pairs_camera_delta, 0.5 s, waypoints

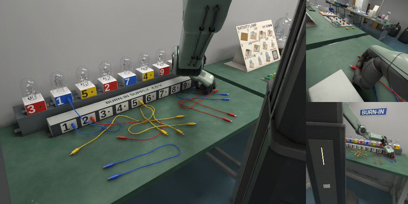R 287 -65 1207, 14 63 76, 91 22 -35, 0, tips 22 44 127, 25 68 129, 8 52 82, -13 49 73. Base. Camera 554, 0 -86 -51

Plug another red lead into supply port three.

position x=-1 y=-10 z=-6 rotation rx=-0.4 ry=-0.5 rz=-0.5 thumb thumb_x=+3 thumb_y=+14 thumb_z=-7 index index_x=+3 index_y=-14 index_z=-8 middle middle_x=+0 middle_y=+1 middle_z=-5 ring ring_x=+0 ring_y=+2 ring_z=-5 | base forward=+0 left=+0 turn_left=+0.0
